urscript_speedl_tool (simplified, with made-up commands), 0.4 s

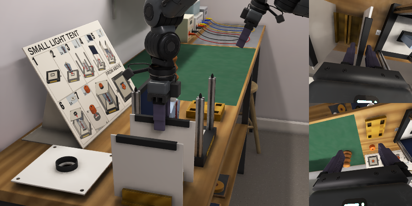R 324 338 1495, -36 93 10, -29 -1 -96, 94. L 16 436 972, -1 100 -3, 30 3 95, 30. Base. Camera 606, 0 36 93, 100 1 0

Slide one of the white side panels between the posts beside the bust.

right: speedl(in_tool([0.000, 0.000, 0.000, 0.00, 0.00, 0.00]), a=5)
right: rq_move(0)
left: speedl(in_tool([0.000, 0.002, 0.052, 0.00, -0.01, 0.00]), a=5)
left: rq_move(254)
set_base([0.000, 0.000, 0.000])
